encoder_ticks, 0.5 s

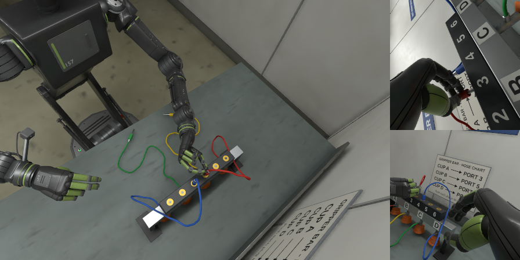R joints 117 87 -123 118 -94 6 -157, 500 -272 238, 47 53 -71, 78 14 62, 26, tips 15 26 125, 24 67 125, 7 67 125, -10 40 66, -21 39 59. L joints 54 15 -53 70 -1 -1 -39, 718 -11 205, 99 -5 10, 6 99 -10, 0, tips 13 -42 122, 24 -56 126, 6 -54 125, -10 -42 59, -21 -40 53. Torso joints 421. Base. Camera 782 -275 919, -22 44 -87, 76 64 12
3384,3035,649,3396,983,2112,263,26,15,26,125,24,67,125,7,67,125,-10,40,66,-21,39,59,2665,2215,1443,2847,2035,2038,1602,0,13,-42,122,24,-56,126,6,-54,125,-10,-42,59,-21,-40,53,421,0,0,2048

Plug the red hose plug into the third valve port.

3384,3036,650,3397,983,2113,263,26,15,26,124,24,67,125,7,68,125,-10,40,66,-21,39,59,2660,2221,1444,2860,2034,2032,1602,20,15,-28,125,24,-65,126,7,-65,126,-10,-40,66,-21,-40,57,421,0,0,2048
